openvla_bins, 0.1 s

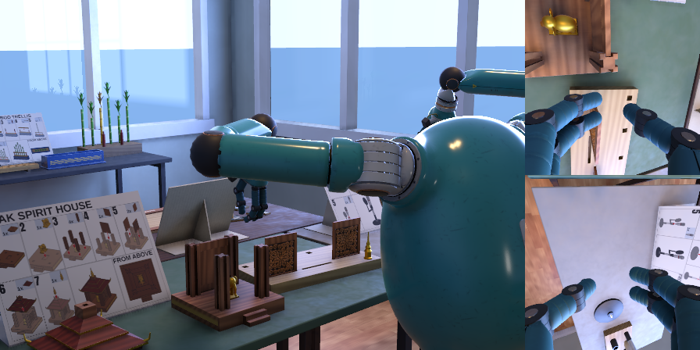R 509 -68 2031, -8 84 53, -62 -46 63, 35, tips 0 -26 146, 12 26 146, -12 25 146. L -40 97 1759, -17 90 40, -57 -42 70, 22, tips 0 20 145, 12 -19 146, -12 -19 147. Camera 638, -1 -98 -18

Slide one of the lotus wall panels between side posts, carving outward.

128 128 128 128 128 128 70 128 128 128 128 128 128 128 128 128 140 128 137 117 130 122 43 128 128 128 128 128 128 128 128 128
